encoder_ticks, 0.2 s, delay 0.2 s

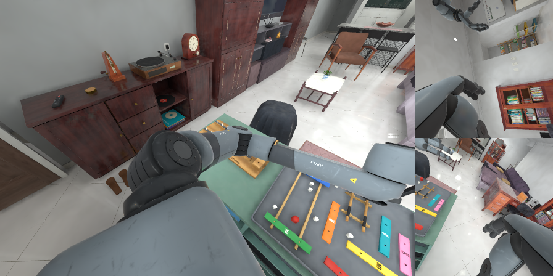R joints -31 69 75 126 95 -99 12, 336 -502 412, 0 0 -100, 100 0 0, 96, tips 17 -13 122, 29 106 123, 6 107 125, -18 107 121. L joints 53 30 -53 96 6 -2 -6, 638 -153 379, 85 -51 -16, 39 79 -47, 96, tips 17 13 122, 29 -106 123, 6 -107 125, -13 -40 67. Torso joints 647. Base. Head 62 46. Camera 89 71 623, 33 61 -72, 88 -47 0
1694,2833,2902,3485,3124,926,2181,96,17,-13,122,29,106,123,6,107,125,-18,107,121,2653,2391,1444,3143,2111,2025,1978,96,17,13,122,29,-106,123,6,-107,125,-13,-40,67,647,0,0,2048,2753,2571

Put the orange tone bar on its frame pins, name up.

1694,2834,2901,3485,3123,927,2181,96,17,-13,122,29,106,124,6,107,125,-18,107,121,2442,2343,1699,3300,2387,1731,2246,96,17,13,122,29,-106,123,6,-107,125,-13,-40,67,647,0,0,2048,2753,2571
